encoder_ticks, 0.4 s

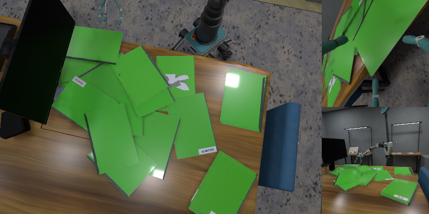R joints 22 75 -40 90 -30 29 -90, 646 -348 61, 65 61 -45, -33 -31 -89, 126, tips 0 -70 200, 60 34 200, -60 35 199. Torso joints 261. Base. Camera 994 562 1418, -17 -18 -97, -76 65 1
2302,2905,1589,3075,1711,2383,1022,126,0,-70,200,60,34,200,-60,35,199,261,0,0,2048

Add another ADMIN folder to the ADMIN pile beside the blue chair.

2247,2862,1636,3049,1758,2388,942,118,0,-64,200,54,31,200,-54,31,199,261,0,0,2048
